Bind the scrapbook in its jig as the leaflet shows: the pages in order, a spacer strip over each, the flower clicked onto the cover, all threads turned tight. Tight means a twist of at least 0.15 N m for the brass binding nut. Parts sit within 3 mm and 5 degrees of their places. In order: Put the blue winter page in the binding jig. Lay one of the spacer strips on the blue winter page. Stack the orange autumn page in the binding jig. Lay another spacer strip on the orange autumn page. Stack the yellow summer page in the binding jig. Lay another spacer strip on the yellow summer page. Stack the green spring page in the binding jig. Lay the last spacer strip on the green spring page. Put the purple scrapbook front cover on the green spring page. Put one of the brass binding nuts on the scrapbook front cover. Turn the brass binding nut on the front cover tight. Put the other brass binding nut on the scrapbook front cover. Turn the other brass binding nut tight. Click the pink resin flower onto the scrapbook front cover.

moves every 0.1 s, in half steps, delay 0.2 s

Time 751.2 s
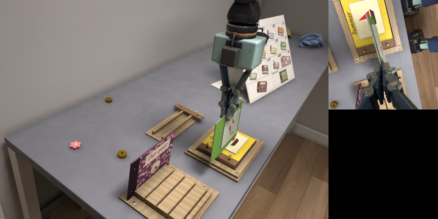C532 R548590398513599490581483443001e604474369

R511516549481500472500
R511518549479500471500
R514520547479500471500
R514524546481498470500
R513528543481498470500
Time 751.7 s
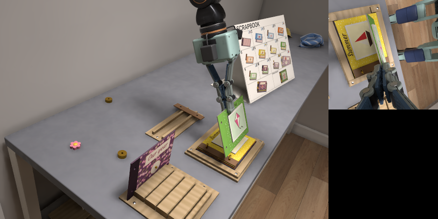C532 R551594412540587471571451450001e588490390

R509530540481500472500
R501536532481500472500
R492542521482498474500
R492540508490498485500
R498530501497500495500
